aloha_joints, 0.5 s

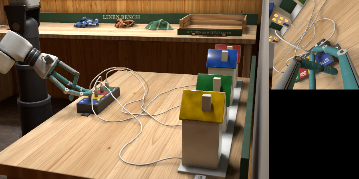R joints -10 76 -66 124 -59 -44 -69, 346 -240 67, 77 21 -60, -57 -19 -80, 34, tips 0 53 154, 8 -3 198, -8 -2 198. Torso joints 530. Base. Camera 773 -1352 446, -22 93 -30, 97 22 -3
[-0.177, 1.329, -1.157, 2.164, -1.021, -0.775, -1.196, 0.20, 0.000, 0.053, 0.154, 0.008, -0.003, 0.198, -0.008, -0.002, 0.198, 0.530, 0.000, 0.000, 0.000]

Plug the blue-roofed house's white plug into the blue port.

[-0.171, 1.338, -1.155, 2.183, -0.994, -0.778, -1.219, 0.11, 0.000, 0.053, 0.155, 0.004, -0.001, 0.198, -0.005, 0.002, 0.198, 0.530, 0.000, 0.000, 0.000]
